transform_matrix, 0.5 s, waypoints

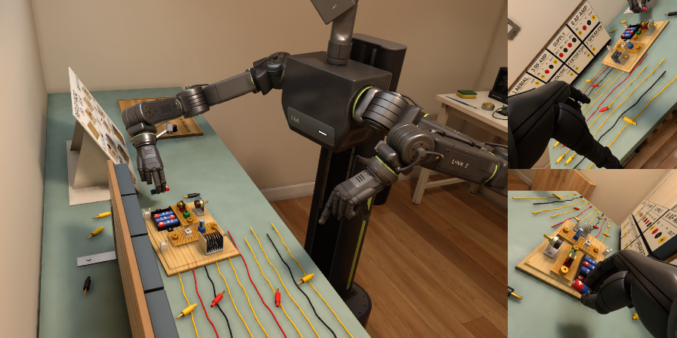R 565 -109 67, -6 14 -99, 30 95 12, 9, tips 12 30 104, 20 52 105, 6 52 105, -8 36 47, -18 35 43. L 379 361 181, 0 0 -100, -91 42 0, 60, tips 13 11 103, 13 -88 104, 5 -36 62, -9 -33 56, -18 -33 51. Base. Camera 1000 785 679, -57 -67 -48, -78 62 8
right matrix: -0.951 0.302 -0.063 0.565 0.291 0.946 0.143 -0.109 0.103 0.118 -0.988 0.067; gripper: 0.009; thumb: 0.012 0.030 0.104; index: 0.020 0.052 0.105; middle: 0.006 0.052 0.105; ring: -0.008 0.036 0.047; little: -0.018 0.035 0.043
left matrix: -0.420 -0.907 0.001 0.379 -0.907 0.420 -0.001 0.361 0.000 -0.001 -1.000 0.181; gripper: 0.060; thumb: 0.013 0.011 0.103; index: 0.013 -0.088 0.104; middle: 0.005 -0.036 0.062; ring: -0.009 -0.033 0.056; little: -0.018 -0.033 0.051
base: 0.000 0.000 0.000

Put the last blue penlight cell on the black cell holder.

right matrix: -0.987 0.151 -0.051 0.590 0.142 0.978 0.150 -0.056 0.073 0.141 -0.987 0.052; gripper: 0.000; thumb: 0.013 0.040 0.101; index: 0.019 0.046 0.103; middle: 0.005 0.045 0.102; ring: -0.009 0.036 0.047
left matrix: -0.421 -0.907 0.002 0.379 -0.907 0.421 -0.002 0.362 0.001 -0.002 -1.000 0.181; thumb: 0.013 0.010 0.103; index: 0.013 -0.089 0.104; middle: 0.005 -0.036 0.063; ring: -0.008 -0.033 0.056; little: -0.018 -0.033 0.050
